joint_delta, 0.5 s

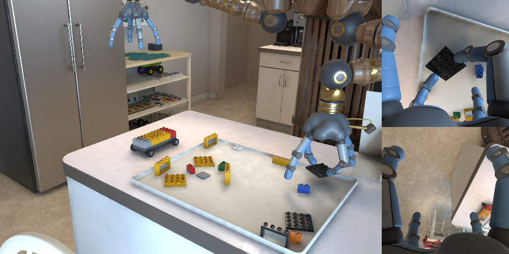R joints 50 106 -84 82 105 -98 -56, 752 -349 1233, 0 0 -100, 0 100 0, 195, tips 0 -110 179, 109 0 179, 0 109 179, -109 0 179. L joints 103 88 -101 125 82 -83 -67, 416 564 959, 0 0 -100, 0 100 0, 52, tips 0 36 167, 116 0 177, 0 -36 167, -116 0 176. Torso joints 350. Base. Camera 1128 1309 1439, -35 -87 -35, -93 37 1

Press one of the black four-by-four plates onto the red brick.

R499501500497501499499500r500500500 L414536554514555473519484t500496498i500500499m500505498r500500500 T498 B500500500
